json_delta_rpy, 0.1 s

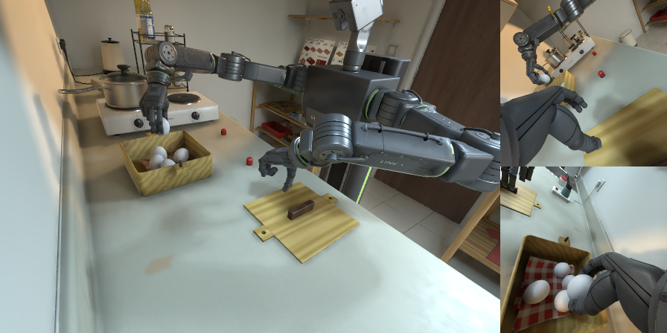R 687 -120 127, 0 0 -100, 56 83 0, 38, tips 13 13 105, 20 62 105, 5 63 106, -8 35 47, -18 35 43. L 505 190 77, 2 -15 -99, -16 98 -15, 54, tips 13 -6 105, 20 -72 106, 5 -72 105, -9 -34 55, -18 -33 50. Base. Camera 838 552 403, -49 -70 -52, -84 54 7

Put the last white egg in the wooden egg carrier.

{"right": {"grip": 0.28}, "left": {"position": {"x": -7.5, "y": 16.5, "z": -2.8}, "rotation": {"roll": -0.4, "pitch": -0.1, "yaw": -1.2}}}
